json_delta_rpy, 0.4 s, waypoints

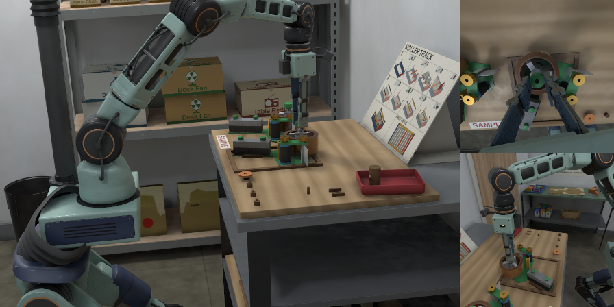R 546 217 122, 1 0 -100, 19 -98 0, 26. Base. Camera 160 -1558 614, 10 95 -31, 99 -12 -5

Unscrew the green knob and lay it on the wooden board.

{"arm": {"position": {"x": 0.0, "y": 0.0, "z": 4.0}, "rotation": {"roll": -0.1, "pitch": 0.1, "yaw": 22.9}, "grip": 0.14}}
